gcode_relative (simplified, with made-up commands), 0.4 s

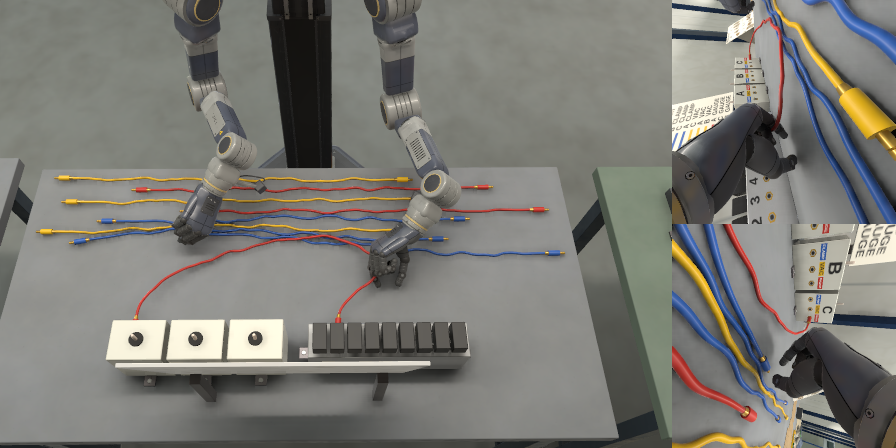R 466 -265 30, 4 -73 -68, 100 3 4, 7, tips 15 31 125, 15 63 125, 6 44 74, -10 40 66, -22 39 60. L 585 204 18, 73 3 -68, -7 100 -4, 18, tips 15 -24 124, 15 -69 126, 7 -43 74, -10 -40 66, -21 -39 59. Base. Camera 1076 81 1202, -47 1 -88, 1 100 0

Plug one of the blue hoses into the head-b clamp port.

T1 G91 G1 X0.4 Y-1.8 Z-17.2
T2 G91 G1 X0.0 Y0.0 Z0.0 A0.0 B0.0 C0.0 S15.8
